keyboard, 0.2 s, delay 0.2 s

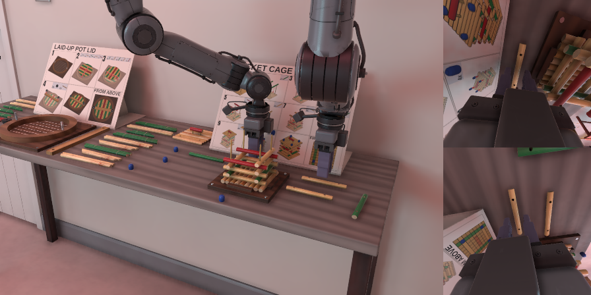R 279 458 981, 0 100 0, -44 0 -90, 28. L 105 469 1107, 0 100 0, -39 0 -92, 28. Base. Camera 501, 0 38 93, 100 -1 0

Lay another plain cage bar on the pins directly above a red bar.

R> d1 f1
